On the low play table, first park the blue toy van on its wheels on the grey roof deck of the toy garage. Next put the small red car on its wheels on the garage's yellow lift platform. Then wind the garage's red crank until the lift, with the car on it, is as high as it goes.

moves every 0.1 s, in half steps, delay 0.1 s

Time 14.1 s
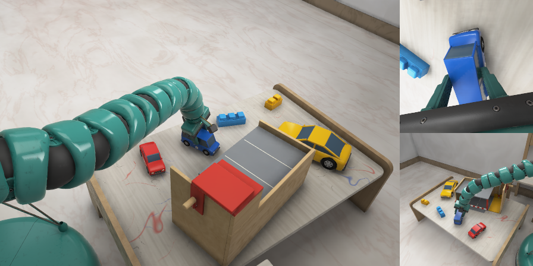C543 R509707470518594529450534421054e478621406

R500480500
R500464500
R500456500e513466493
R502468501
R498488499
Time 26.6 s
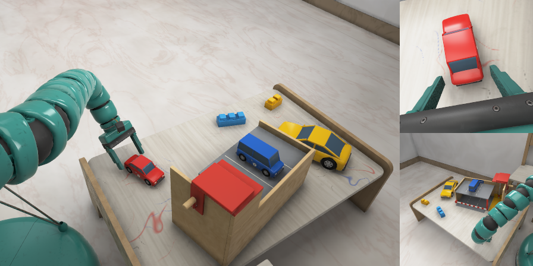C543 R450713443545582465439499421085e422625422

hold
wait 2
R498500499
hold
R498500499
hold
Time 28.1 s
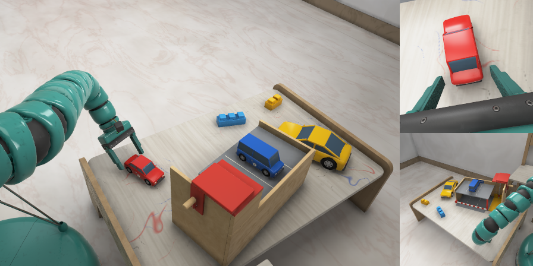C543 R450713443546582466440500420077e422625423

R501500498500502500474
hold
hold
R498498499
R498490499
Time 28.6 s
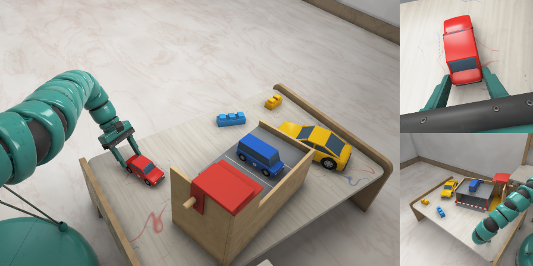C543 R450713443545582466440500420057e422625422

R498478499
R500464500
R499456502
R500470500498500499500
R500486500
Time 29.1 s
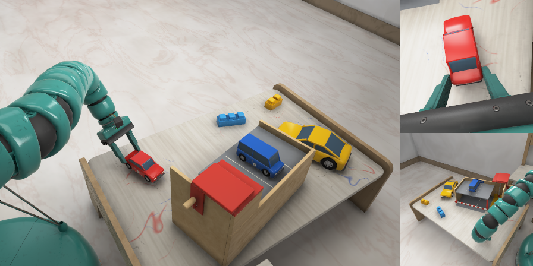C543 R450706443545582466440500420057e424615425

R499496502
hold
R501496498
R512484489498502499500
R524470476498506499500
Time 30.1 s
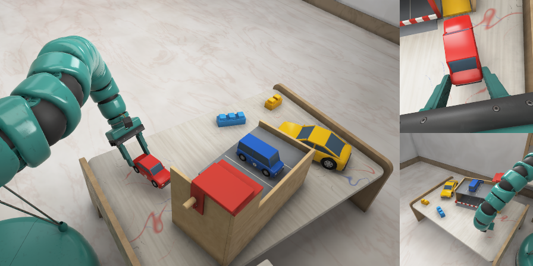C543 R463702430541582460433497426057e437604423

R536524472503502497500e532518479
R519510487e519510485
hold
hold
hold
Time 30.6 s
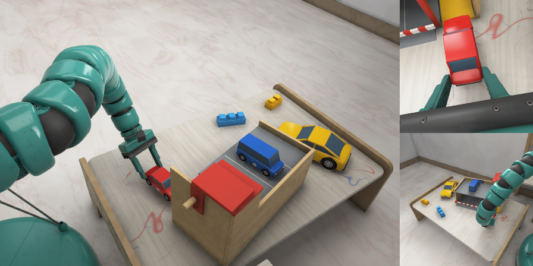C543 R469706425541582461432499427057e441607420

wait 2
R516500484e513498492
R533500469e531500476
R548500454e546500462
R555502446e549498459
R560502443e549496459
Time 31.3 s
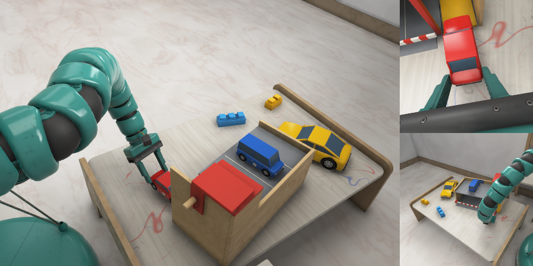C543 R477707418542582461432499427057e449606414

R558502443e542494465
R555502444e535492475
R554500450e531490482
R549500452
R546502456
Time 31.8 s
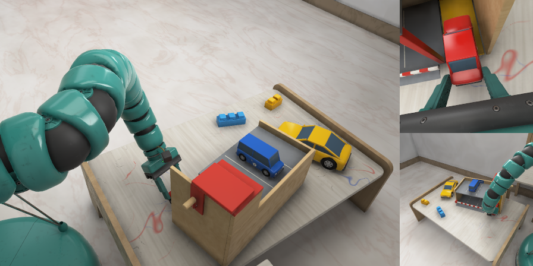C543 R492708403541582461432499427057e459604407

R542502459
R539506462
R527512473e531514470
R515516486
R504512495
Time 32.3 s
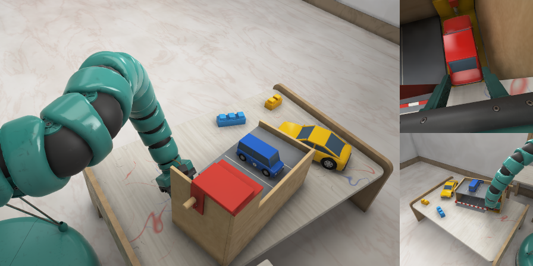C543 R502710394541582460432499427057e466606401

R498506499501500498510
R497500501502500501508
hold
R500500500500500500500
hold
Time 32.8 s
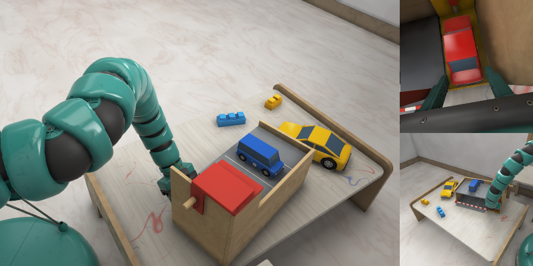C543 R502712394541582461432500427065e466607401

hold
hold
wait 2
R492484506
R483472515
R471468526
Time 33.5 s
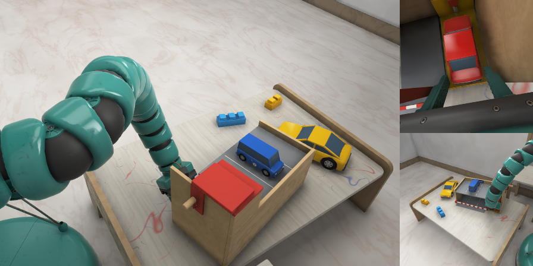C543 R500709395542582461432500427065e464604402

R462476534
R466490533
R474502528
R485504514
hold
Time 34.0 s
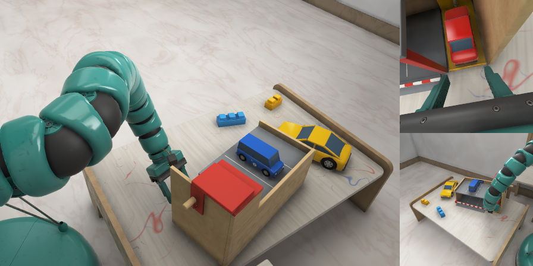C543 R493707403542582461432500427065e459604405

hold
hold
R498496499
R498488499e503490499
R500478500e503480499
R500466500e503470499
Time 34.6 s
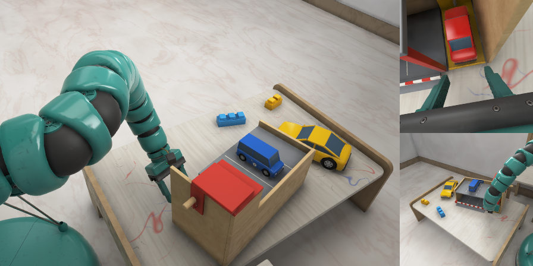C543 R493704403542582461432500427065e459601405

R498456499e500460500
R500446500e500450500
R500444500e498446499
R500450500e500452500
R500454500e502456501
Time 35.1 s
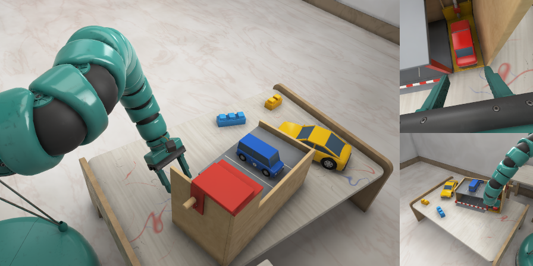C543 R493692403542582461432500427065e458589404

R498452499e500454500
R498452499e500454500
R500452500e502456501
R499454502e502456501
R500454500e502456501
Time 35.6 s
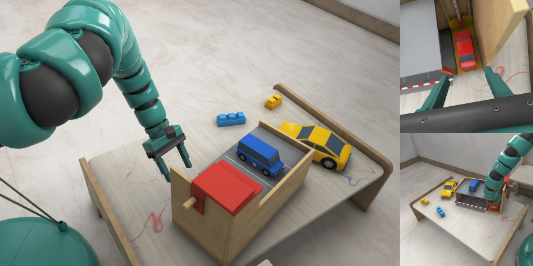C543 R493680403542582461432500427065e458577404

R498456499e502456501
R498452499e502456501
R498452499e500454500
R500454500e502456501
R500456500e502458501
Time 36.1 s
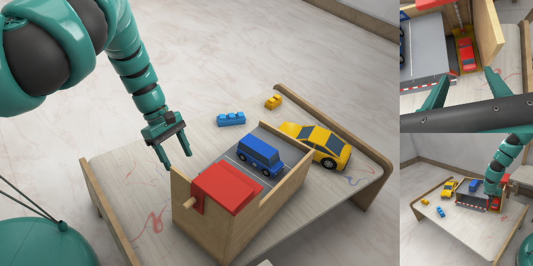C543 R493668403542582461432500427065e458565404

R500458500e502460501
R498458499e502460501
R498462499e504462501
R498470499e506472500
R498482499
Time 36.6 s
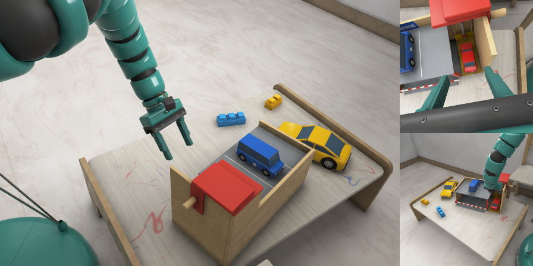C543 R493658403542582461432500427065e459555404

hold
hold
hold
hold
R498504506502510501497
R499510510506524500494
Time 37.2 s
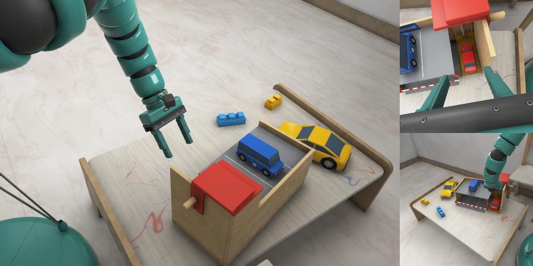C543 R493657403541582461431500427065e460555405

R499518516509536499500
R500522521511546497490
R497530522511552497500
R497530524511556497495
R490532526511558499500
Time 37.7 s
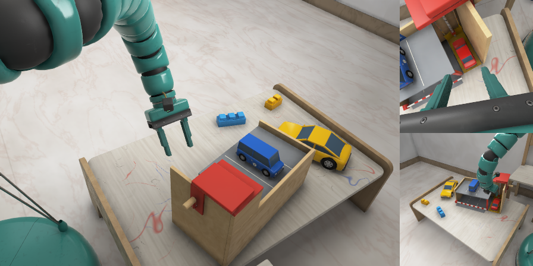C543 R493663408526585454409506459050e470565405

R483532526511558499495
R478534524510558501500e511556499
R471536526510558501495e504542514
R466534529512558502500e506532514
R461534532511558504495e498534506
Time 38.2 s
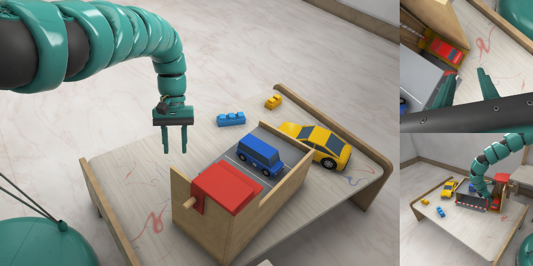C543 R487672415501589454401507512040e472579406

R457532528511558506500e501534498
R455530530513558506495e506530489
R452530525513558506500e516518482
R450530524513558506495e526500485
R448530525514558509500e530484491
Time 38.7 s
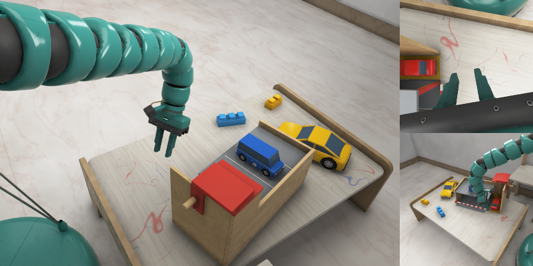C543 R476681422475592470421499561025e474585403

R448526519514560509495e533476489
R451520516515560507500
R454518513517560507495
R455518509517558507500
R463514505515558505495
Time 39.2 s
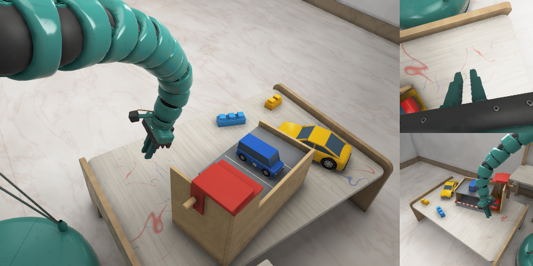C543 R463688427460592500464484592015e481581399

R463512497513556504500
R469510490513556504500
R477508486511550504500
R481504486510544503500
R484502484509540505497
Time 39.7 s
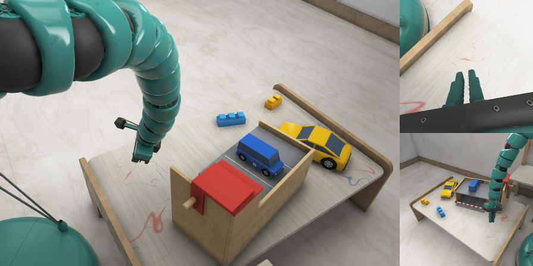C543 R456691426464589529512473596010e481583384

R487500481509538505500
R494498479508536502500
R492498479507536504495
R498496480509534505500
R502496482509532505500
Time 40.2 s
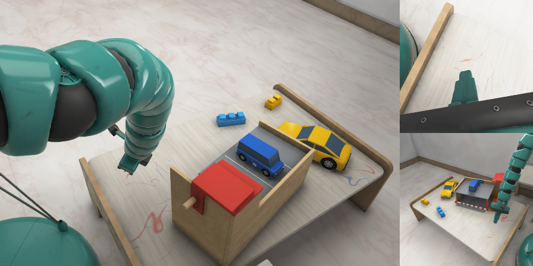C543 R453692420474585546545469584000e480589363

R502498486505522504500
R500500494
hold
hold
hold
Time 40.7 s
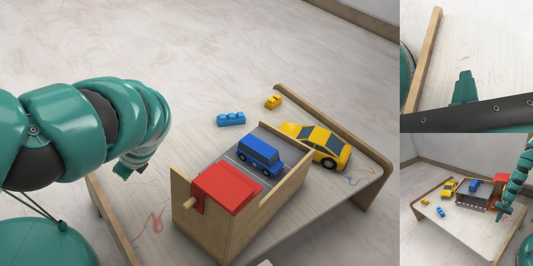C543 R454691418478583552556467576000e479592356

hold
R500496521503498499500
R498494546503494499500
R496490572504492499500
R494488591506490500500
R481490599507490504500
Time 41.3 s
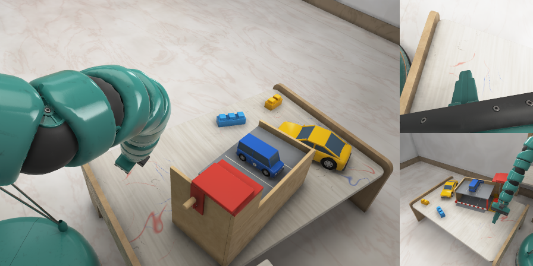C543 R454690429476582553552465578000e478591369

R477496600506490506500e478518577
R470506589505494510500e472534562
R464516573505498516500e468550542
R457522558503500522500e459564523
R459526535503504522500
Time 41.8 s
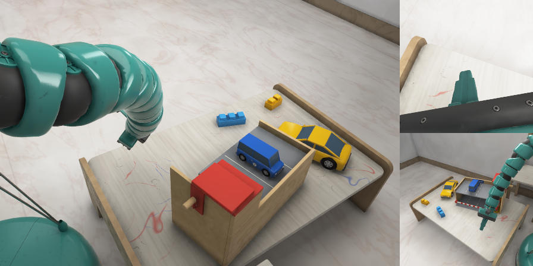C543 R447691452464576554551467580000e470599385

R465528518503508522500
R465528510503512524500
R469528492504518527500
R469532465504528533500
R480528450507532532500e451578409
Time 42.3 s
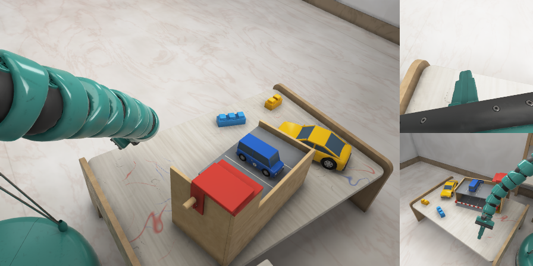C543 R438698456454566560564478573000e459617377

R489516450507528523500e451562415
R500506460505524516500
R503500465504522514500
R505500464505520512500
R509498459507524513500
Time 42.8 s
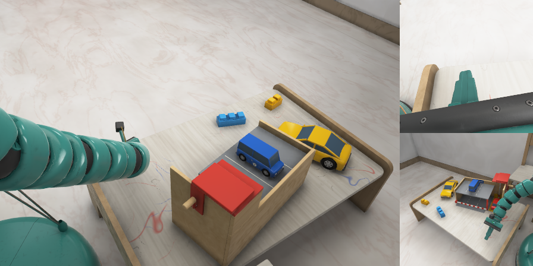C543 R436701445458555572582490556000e443629360

R516496450507526513500
R516494444507528511500
R521492442507530511500
R534486427507536511500
R549478411507542511500
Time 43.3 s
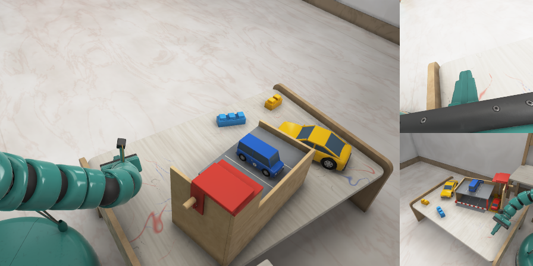C543 R442699430472548583594496534000e424634348

R554472404508544509500e431506447
R557470405508542507500
R561468408507542504500
R563466407506542502500
R561462406504540501500
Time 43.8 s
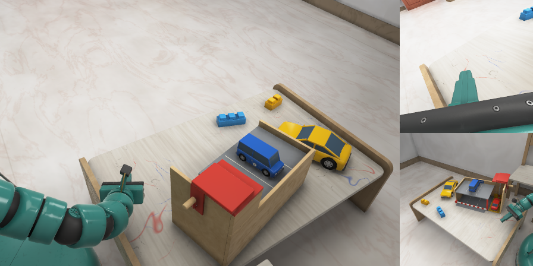C543 R457692404503543590600501497000e409633337

R563460407504538501500
R565458407502538501500
R565458407503538499500
R565456407501536498500
R564456409500536500500
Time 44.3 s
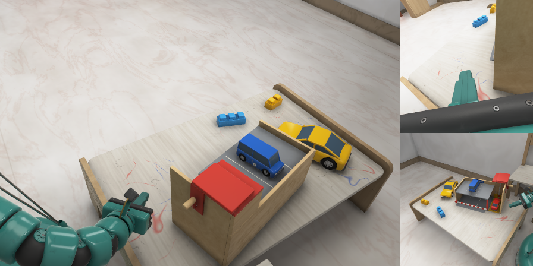C543 R473681380533541585593501464000e403630333

R566456412500536500500
R568456417500534500500
R570458424498530499500
R569464436498528499500
R560472456499522497500e523498499
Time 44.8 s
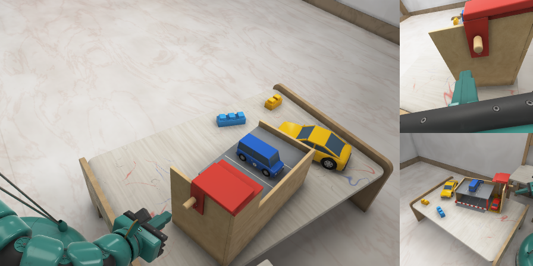C543 R491670358555543572579500439000e407628332

R548480473499516497500e523500499
R529488488e512498502
R509494497500504500500e504498501
hold
hold
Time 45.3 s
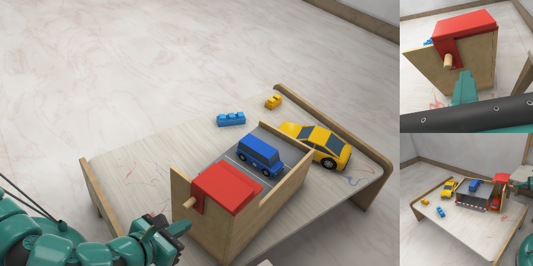C543 R499666353562542566573500431000e410627332

R511500512
R522500524
R528498532
R525494533
R514486530
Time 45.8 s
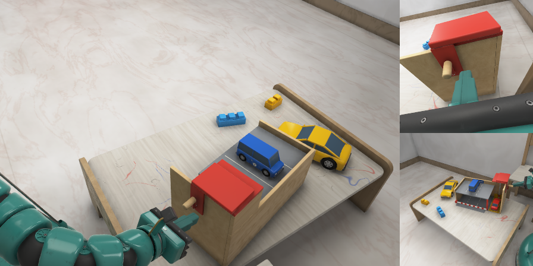C543 R505666358562542566573500432000e414627335

R498478527
R481478527
R466482533
R456500539
R453516544
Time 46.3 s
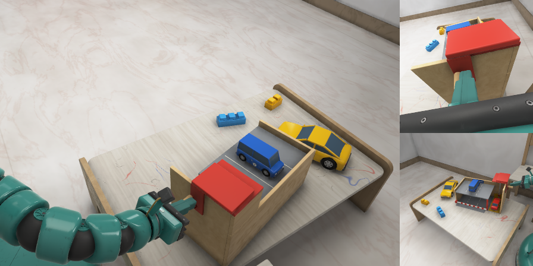C543 R499662366563543565572499431000e408623341

R458538539
R469556532e472518495
R484568518
R497572501
R513568485
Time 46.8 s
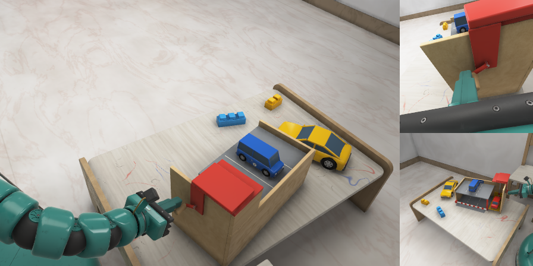C543 R493677373562542566573500431000e403628339

R526558472
R538540460
R544518453
R546494456
R544476459
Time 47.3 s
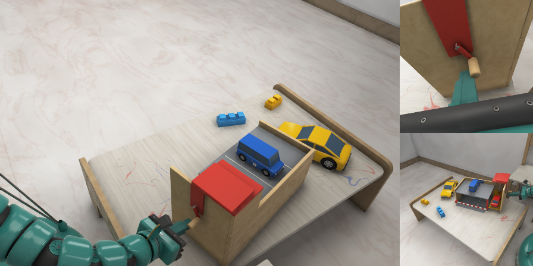C543 R503685363562542566573500431000e413634330

R537452468
R526436479
R511426493
R496426507
R480432523
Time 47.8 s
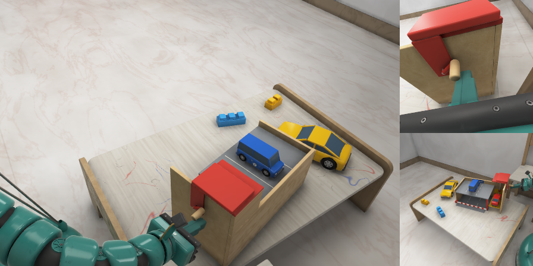C543 R508669358562543565573500431000e415630330

R466446535
R455468542e449476528
R454488546
R451516548
R453534544
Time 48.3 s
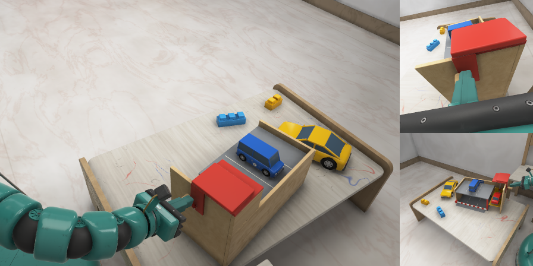C543 R498663368563543565572499431000e404624337

R464554533
R479566519
R497572503
R510568488
R522558476
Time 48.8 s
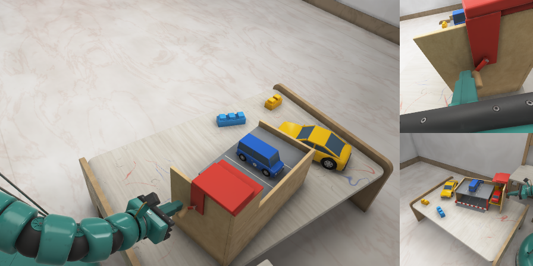C543 R494680372562542566573500431000e403631334

R535542463
R544520455
R546500454
R544476459
R538454466e524494472
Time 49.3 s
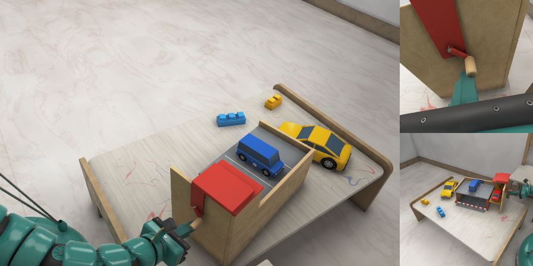C543 R505683361562542566573500431000e414635326

R523438480
R511426493
R496432505
R489440515
R483458520
